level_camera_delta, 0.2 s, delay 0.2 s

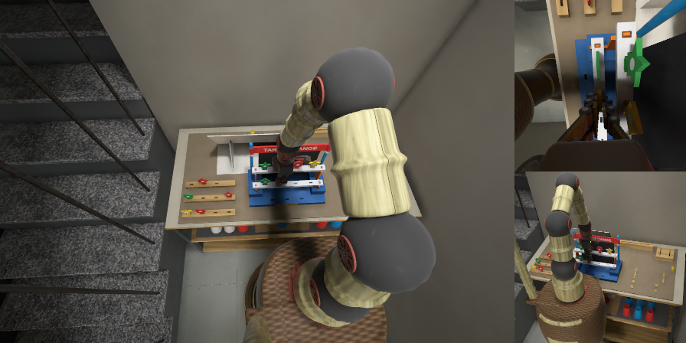R 106 884 445, 0 100 0, -4 0 100, 5. Base. Camera 1036, 0 88 48, 100 0 0

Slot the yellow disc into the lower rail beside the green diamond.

R500506499500500500495 B500500500
